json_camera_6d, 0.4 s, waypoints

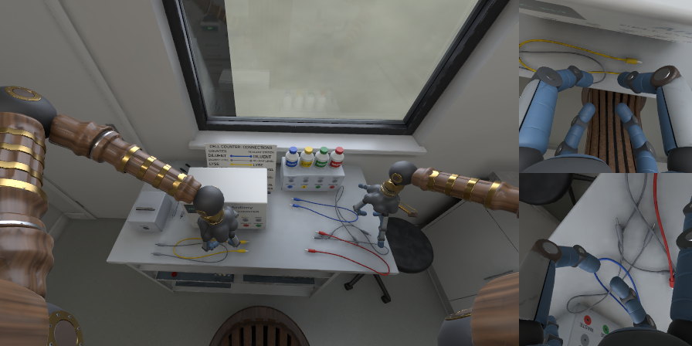R 480 183 911, 0 64 76, -100 -2 2, 27, tips 0 -24 163, 137 0 165, 0 23 163, -146 0 158. L -139 234 785, -1 57 82, 60 -65 46, 56, tips 0 38 179, 38 0 179, 0 -38 179, -38 0 179. Base. Head 0 50. Camera 1741, 0 -64 -77
{"right": {"position": [0.480, 0.183, 0.911], "rotation": [-0.029, 0.764, -0.645, -1.000, -0.023, 0.018], "gripper": 0.027, "thumb": [0.000, -0.024, 0.163], "index": [0.137, 0.000, 0.165], "middle": [0.000, 0.023, 0.163], "ring": [-0.146, 0.000, 0.158]}, "left": {"position": [-0.139, 0.234, 0.785], "rotation": [-0.799, -0.502, 0.332, 0.601, -0.654, 0.460], "gripper": 0.056, "thumb": [0.000, 0.038, 0.179], "index": [0.038, 0.000, 0.179], "middle": [0.000, -0.038, 0.179], "ring": [-0.038, 0.000, 0.179]}, "base": [0.000, 0.000, 0.000], "head": [0.001, 0.874]}

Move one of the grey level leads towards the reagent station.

{"right": {"position": [0.471, 0.160, 0.945], "rotation": [-0.029, 0.768, -0.640, -1.000, -0.021, 0.019], "gripper": 0.027, "thumb": [0.000, -0.023, 0.162], "index": [0.143, 0.000, 0.159], "middle": [0.000, 0.023, 0.163], "ring": [-0.145, 0.000, 0.158]}, "left": {"position": [-0.139, 0.234, 0.785], "rotation": [-0.799, -0.501, 0.332, 0.601, -0.654, 0.460], "gripper": 0.056, "thumb": [0.000, 0.038, 0.179], "index": [0.038, 0.000, 0.179], "middle": [0.000, -0.038, 0.178], "ring": [-0.038, 0.000, 0.178]}, "base": [0.000, 0.000, 0.000], "head": [0.002, 0.874]}
